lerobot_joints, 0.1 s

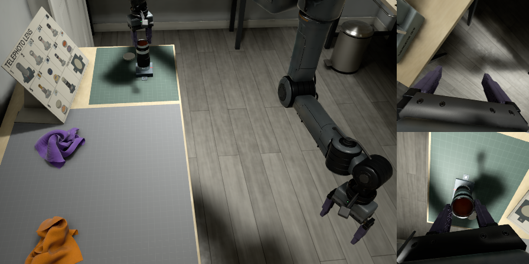R joints 75 80 -115 116 -54 -19 -151, 292 -418 157, 0 0 -100, 100 1 0, 53. L joints 2 -2 73 102 27 -97 87, 152 622 127, 12 4 -99, 12 -99 -3, 94. Torso joints 599. Base. Camera 773 876 1008, -36 -60 -71, -87 49 4
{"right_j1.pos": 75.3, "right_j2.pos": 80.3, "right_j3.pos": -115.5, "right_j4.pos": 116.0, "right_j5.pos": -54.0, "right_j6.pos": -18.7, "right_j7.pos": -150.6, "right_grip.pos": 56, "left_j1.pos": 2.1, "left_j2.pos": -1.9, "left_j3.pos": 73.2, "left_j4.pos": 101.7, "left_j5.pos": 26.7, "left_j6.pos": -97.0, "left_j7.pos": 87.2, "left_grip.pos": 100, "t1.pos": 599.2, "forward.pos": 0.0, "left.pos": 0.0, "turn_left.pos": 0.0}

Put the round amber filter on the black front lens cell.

{"right_j1.pos": 75.0, "right_j2.pos": 80.1, "right_j3.pos": -115.5, "right_j4.pos": 115.4, "right_j5.pos": -53.1, "right_j6.pos": -18.2, "right_j7.pos": -151.3, "right_grip.pos": 46, "left_j1.pos": 2.1, "left_j2.pos": -1.9, "left_j3.pos": 73.2, "left_j4.pos": 101.7, "left_j5.pos": 26.7, "left_j6.pos": -97.0, "left_j7.pos": 87.2, "left_grip.pos": 100, "t1.pos": 599.1, "forward.pos": 0.0, "left.pos": -0.1, "turn_left.pos": 0.0}
